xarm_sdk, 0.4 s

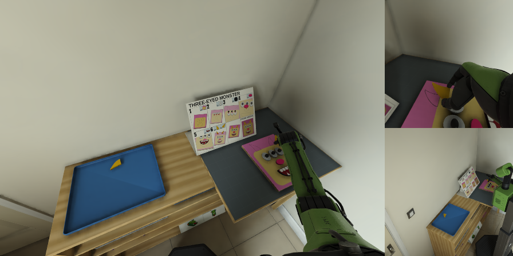R 582 -553 72, 43 1 -90, 13 -99 5, 19, tips 14 23 124, 15 69 126, 6 44 67, -10 41 60. Base. Head -7 46. Camera 129 -10 709, 69 -8 -72, -12 -99 0
arm.set_servo_cartesian([581.7, -553.1, 72.3, 177.1, -25.4, 8.7])
arm.set_gripper_position(166)
arm.move_thumb(14.3, 22.9, 124.3)
arm.move_index(15.5, 68.9, 125.9)
arm.move_middle(6.5, 44.3, 67.4)
arm.move_ring(-10.2, 41.3, 60.4)
base.move(0.0, 0.0, 0.0)
head.move(-6.7, 45.8)

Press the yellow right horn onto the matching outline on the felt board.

arm.set_servo_cartesian([606.7, -548.9, 37.1, 180.6, -26.7, 8.3])
arm.set_gripper_position(28)
arm.move_thumb(15.0, 28.1, 123.3)
arm.move_index(16.0, 63.8, 125.0)
arm.move_middle(6.5, 44.4, 67.6)
arm.move_ring(-10.2, 41.3, 60.6)
